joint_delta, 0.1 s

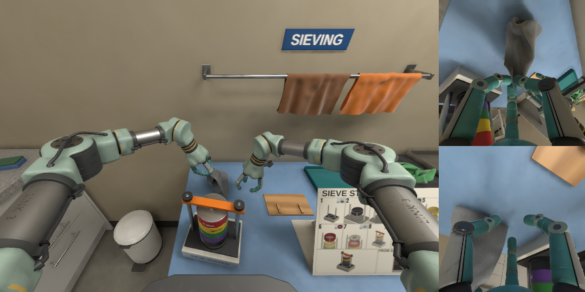R joints 86 25 -106 72 -100 75 27, 592 -119 895, 0 21 -98, -100 7 1, 47, tips 0 -31 147, 28 16 147, -27 16 147. L joints 89 23 -98 74 -94 72 6, 603 46 968, 4 -41 -91, 94 -29 17, 3, tips 0 10 144, 8 -4 144, -8 -4 144. Torso joints 416. Base. Head 0 36. Camera 116 0 1467, 81 0 -59, 0 -100 0

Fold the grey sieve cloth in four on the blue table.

R500500500500500500500499t500500500i500500500m500500500 L503509533519523490513497t500491496i487507493m514507492 B500500500 E500499
